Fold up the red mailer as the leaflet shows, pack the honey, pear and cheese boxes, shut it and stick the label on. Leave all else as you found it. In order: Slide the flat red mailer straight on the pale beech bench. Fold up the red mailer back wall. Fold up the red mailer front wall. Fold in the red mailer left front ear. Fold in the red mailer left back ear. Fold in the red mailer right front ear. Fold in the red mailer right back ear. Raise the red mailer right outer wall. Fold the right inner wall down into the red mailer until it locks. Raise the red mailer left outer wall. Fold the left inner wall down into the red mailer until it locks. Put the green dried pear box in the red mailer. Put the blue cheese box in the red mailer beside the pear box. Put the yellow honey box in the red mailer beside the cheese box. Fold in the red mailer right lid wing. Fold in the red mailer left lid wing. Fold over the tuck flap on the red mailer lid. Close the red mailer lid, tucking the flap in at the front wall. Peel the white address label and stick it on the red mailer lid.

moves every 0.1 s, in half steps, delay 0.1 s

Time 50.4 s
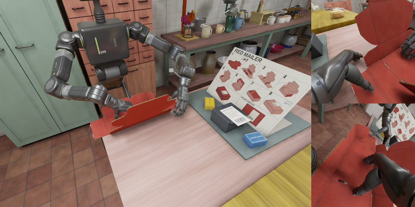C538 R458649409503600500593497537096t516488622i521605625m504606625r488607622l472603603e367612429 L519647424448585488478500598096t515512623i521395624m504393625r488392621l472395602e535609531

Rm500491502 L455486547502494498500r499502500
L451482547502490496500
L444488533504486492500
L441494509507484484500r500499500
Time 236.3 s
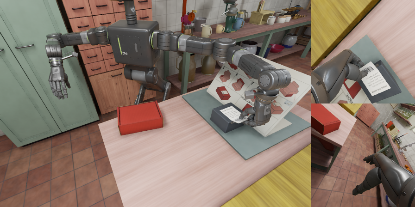C538 R374620433502600492527492404096t515488623i521606624m504606625r488607622l472601604e329579529 L595628377475580555467440572000t515463624i517448625m506457574r490459566l478461560e583573444

Lm500500497r500500497
Li501507497m500500497r500500497l501500498
Lm500500497l500500498
Lm500500497r500500497l500500498
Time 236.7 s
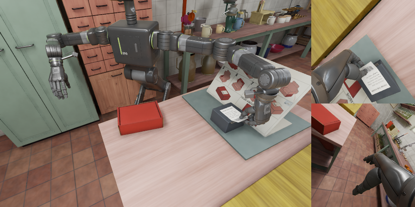C538 R374620433502600492527492404096t515488623i521606624m504606625r488607622l472601604e329579529 L595628377475580555467440572000t515461624i517449624m506456570r490460562l479461556e583573445

Lm500500497r500500497l500500498
L500490500m500500497l500499498
L498478504m500500497r500499498l500499498
L493462510
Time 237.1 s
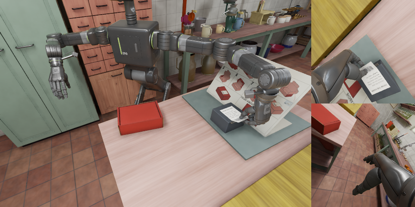C538 R374620433502600492527492404096t515488623i521606624m504606625r488607622l472601604e329579529 L595627377475580555467440572000t515461624i517449624m506456566r490460559l479460554e583573445

L491448518m500499498r500499498l500499498
L489432521
L491412521
L491398518m500500499r499498499l500499499
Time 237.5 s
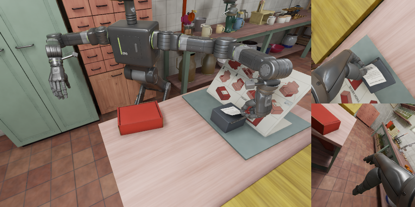C538 R375620433502600492527492404096t515488623i521606624m504606625r488607622l472601604e329579529 L594618380475580555467440573000t515460624i517449624m506455564r490459557l478459551e585572448

L491392514
L485414511500514500500
L477454509500538502500
L463486510500558502500e500496504
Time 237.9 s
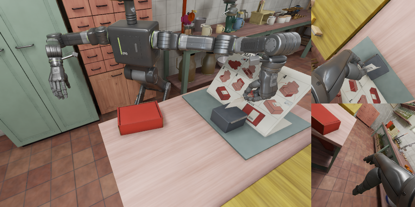C538 R374620433502600492527492404096t515488623i521606624m504606625r488607622l472601604e329579529 L592599383476580555469440574000t515460624i517449624m506455563r490457556l478458551e585569447

L447496509498566502500e504500508
L431496510498568502500e504502508
L419498509498568502500e500502502
L405496509498568504500e496498498
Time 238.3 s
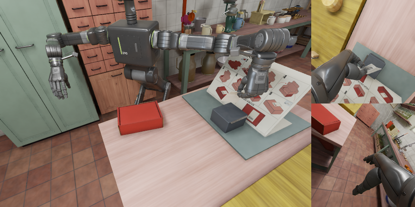C538 R375620433502600492527492404096t515488623i521606624m504606625r488607622l472601604e329579529 L584597385501581559504441581000t515460624i517449624m506455563r490457556l478458551e585569448

L395496506498568504500
L389496508498568504500
L385498509498568504500
L385498511498566504500
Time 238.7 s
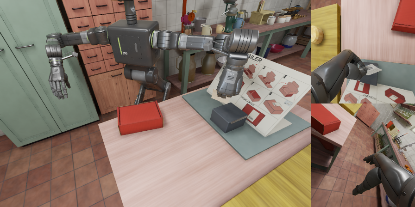C538 R374620433502600492527492404096t515488623i521606624m504606625r488607622l472601604e329579529 L565597386526582551542443570000t515460624i517449624m506455563r490457556l478458551e584568446

L385498511496566504500
L387498511496566504500
L393496514498566504500e470484466
L399498516498568502500e468482466
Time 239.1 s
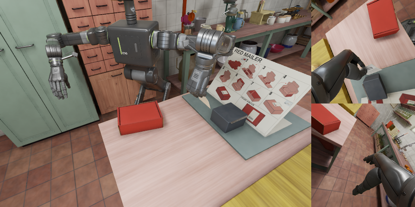C538 R374620433502600492527492404096t515488623i521606624m504606625r488607622l472601604e329579529 L542597387545584532571445544000t515460624i517449624m506455563r490457556l478458551e580567440

L407498517498568500500e468484466
L411502519498566500500e464490464
L415500519498566498500e464490466
L417504521498566498500t502491497i501506498e462492466
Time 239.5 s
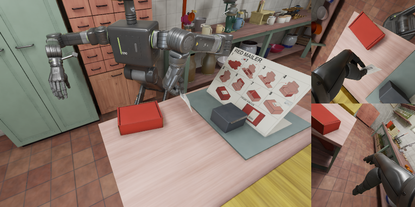C538 R374620433502600492527492404096t515488623i521606624m504606625r488607622l472601604e329579529 L523597389554584506583445507000t515460624i517449624m506455563r490457556l478458551e573564433

L417506521496568498500e458490465
L417510521496568498500
L419510523496566498500
L419512523498566498500
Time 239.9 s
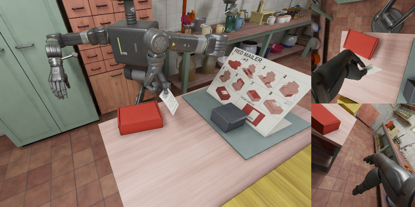C538 R374620433502600492527492404096t515488623i521606624m504606625r488607622l472601604e329579529 L506598392552582478577443470000t515460624i517449624m506455563r490457556l478458551e564562426

L421512523498568496500
L423514524496568496500e444496469
L421516523496568498500e445492473
L423516524498566498500
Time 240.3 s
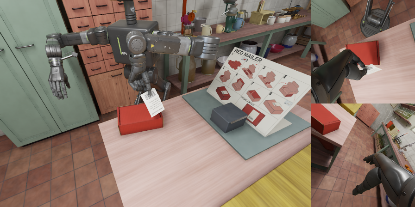C538 R374620433502600492527492404096t515488623i521606624m504606625r488607622l472601604e329579529 L489601396538580454553441439000t515460624i517449624m506455563r490457556l478458551e553561419

L423516524498566498500
L439512520498554498500
L469506510498528500500
hold
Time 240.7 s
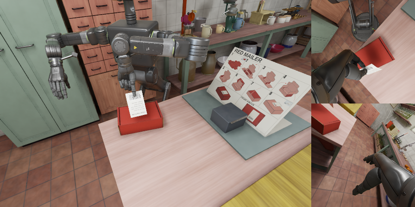C538 R374620433503600492527492404096t515488623i521606624m504606625r488607622l472601604e329579529 L473605399516579441520439424000t515460624i517449624m506455563r490457556l478458551e542561414

hold
L504498502500500500500
R510498497500498500500 L502502502
R550498473500490500500 L500524506
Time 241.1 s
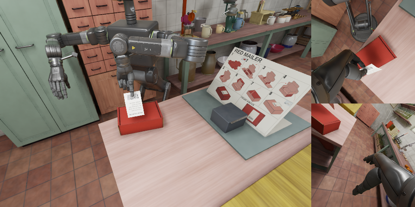C538 R374620433502600492527492404096t515488623i521606624m504606625r488607622l472601604e329579529 L472605400514579440518439423000t515460624i517449624m506455563r490457556l478458551e541561414

R595498445500478500500 L499550512
R622498429500472500500 L499560520
R622498429500472500500 L496554526
R616496437498472500500e541508382 L494544532t503490496i501505498
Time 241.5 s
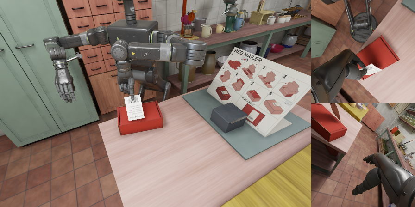C538 R389620424504600493539492408096t515488623i521606624m504606625r488607622l472601604e332581512 L471613402514579440518438423000t515460624i517449624m506455563r490457556l478458551e541565413

R608496442498472500500e546502393 L494540536e494512496
R597496446498472500500 L494534532
R591498447498472500500 L494532526
R581498451498472500500 L497532520
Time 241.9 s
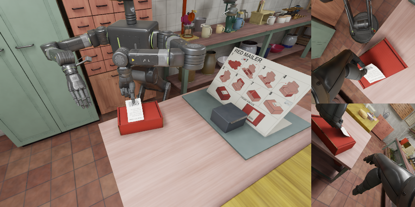C538 R411620411505600494556492417096t515488623i521606624m504606625r488607622l472601604e341583490 L470622408514579440518438423000t516459623i517448624m506455563r490457556l478458551e540568412

R573498454498472500500 L497528514
R560498459498472500500 L500516508
R552498465498472500500
R538498470500470502500
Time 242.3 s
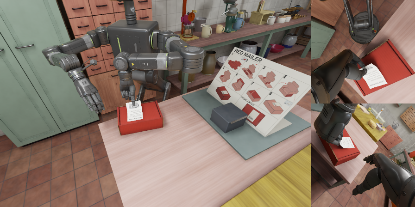C538 R427620401506600494571492430096t515488623i521606624m504606625r488607622l472601604e352584475 L469628410514579440518438423000t516459623i517448624m506455563r490457556l478458551e539571412

R528498474502468504500
R523496475502462508500
R521496477503458512500
R519496479503456514500
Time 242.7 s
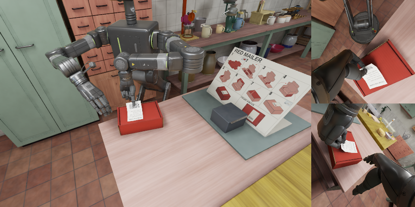C538 R433620395504600497586495449096t515488623i521606624m504606625r488607622l472601604e361584467 L469628411514579440518438423000t516459623i517448624m506455563r490457556l478458551e539571412

R517494481503454514500
R515494483503454514500e568476460
R511494487503456514500e568474464
R509494490503454514500e570474468
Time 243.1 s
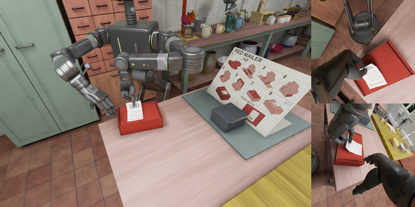C538 R437620391495600499597505478096t515488623i521606624m504606625r488607622l472601604e374581458 L469628410514579440518439423000t516459623i517448624m506455563r490457556l478458551e539571412

R506496496503458514500
R502496500501472510500
R500496502
hold
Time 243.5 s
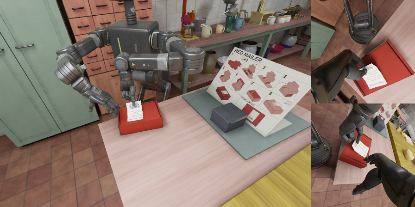C538 R438619389486599499599514505096t515488623i521606624m504606625r488607622l472601604e386577453 L469628410514579440518439423000t516459623i517448624m506455563r490457556l478458551e539571412

hold
hold
hold
hold
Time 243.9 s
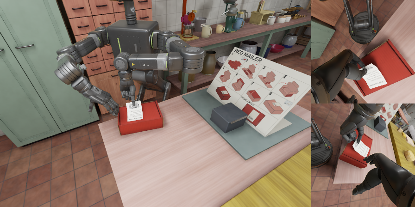C538 R438619389486599499599514506096t515488623i521606624m504606625r488607622l472601604e387577453 L469628410514579440518438423000t516459623i517448624m506455563r490457556l478458551e539571412

R498498504 L500498504
R496498506
L500498504
hold
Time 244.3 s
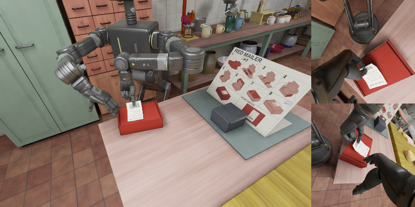C538 R438619389486599499599514506096t515488623i521606624m504606625r488607622l472601604e386577453 L469628411514579440518439423000t516459623i517448624m506455563r490457556l478458551e539571412

hold
R541502514 L496498500500492500500
R581508525500502500500e527496492 L492498498500486500500
R595516528e531488492 L492498498
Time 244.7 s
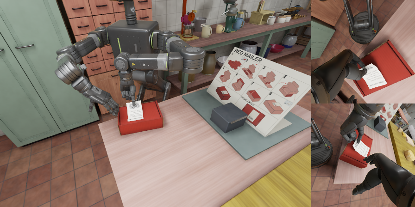C538 R440619390486599499599514506096t515488623i521606624m504606625r488607622l472601604e387577453 L469628411515579440519439423000t516459623i517448624m506455563r490457556l478458551e539571412

R573520522e524482493
R553528519e520496495
R533530512500502498500
R520532507
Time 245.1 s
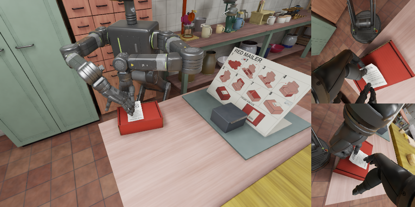C538 R456624394485599499599515505096t515488623i521606624m504606625r488607622l472601604e392575451 L469628410518579441523439424000t516459623i517448624m506455563r490457556l478458551e537571412

R508528504
R502522504
R500516504
R498512502
